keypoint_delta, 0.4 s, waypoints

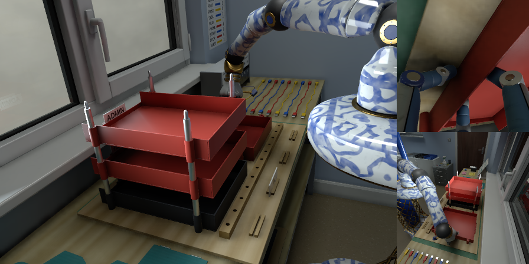R 80 490 1131, -15 93 -33, -39 -36 -85, 23, tips 0 -19 145, 18 10 146, -18 10 146. Base. Camera 519, -4 42 90, 100 8 0

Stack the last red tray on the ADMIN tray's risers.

R500501499497498495503503507t500502501i496498500m503498500 B500500500
